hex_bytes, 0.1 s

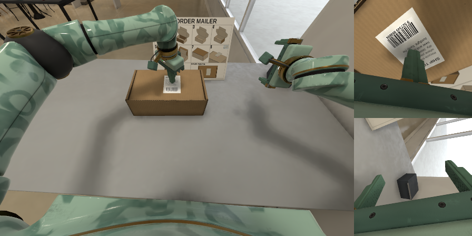R 340 244 406, 17 39 90, 8 -92 38, 110. L -21 338 430, 7 99 12, -67 -4 74, 0. Base. Head 3 56. Camera 474, 0 83 56, 100 0 0

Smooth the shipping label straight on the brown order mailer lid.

7F4804800800800800007800800800800800800F91800800800800800
